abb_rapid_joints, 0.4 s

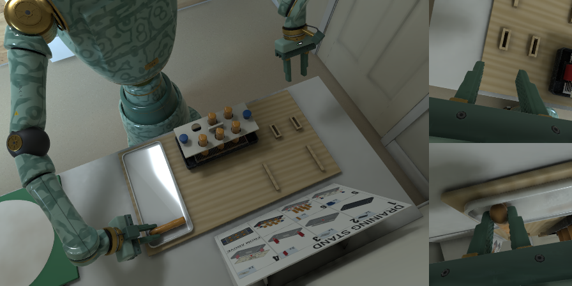R joints 63 44 -60 43 139 -81 -66, 597 -354 34, 23 65 -72, -94 34 0, 20. L joints 57 49 -40 105 92 -105 -128, 563 277 181, 42 -15 -89, -33 -94 0, 44. Torso joints 318. Base. Camera 843 -305 912, -34 28 -89, 68 73 -3
T_ROB_R: MoveAbsJ [62.6,43.7,-59.8,42.9,139.0,-81.5,-66.4], vmax, fine, tool0;
T_ROB_R: g_MoveTo 20.5;
T_ROB_L: MoveAbsJ [56.8,48.7,-39.6,105.0,91.9,-104.7,-127.6], vmax, fine, tool0;
T_ROB_L: g_MoveTo 44.3;
Set_torso [318.5];
Set_base [0.0,0.0,0.0];

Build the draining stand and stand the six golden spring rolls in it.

T_ROB_R: MoveAbsJ [64.2,51.8,-61.5,64.1,129.8,-77.1,-62.1], vmax, fine, tool0;
T_ROB_R: g_MoveTo 19.4;
Set_base [0.0,-0.1,0.0];
